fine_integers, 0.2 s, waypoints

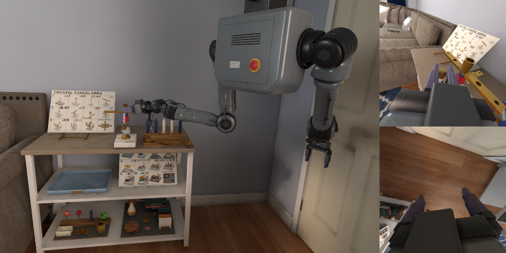R 533 -34 739, 0 0 -100, 0 -100 0, 94. L -266 666 962, -54 82 -20, 83 55 0, 21. Base. Camera -795 -637 1225, 58 78 -24, 81 -59 5
53332,-3375,73891,31415,-1,0,9400,-26605,66646,96195,-8646,-16073,-7097,2131,0,0,0

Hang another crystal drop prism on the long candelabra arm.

53352,-3359,73891,31416,-2,-1,9400,-26558,66540,94956,-8620,-16014,-7105,1139,-13,8,0
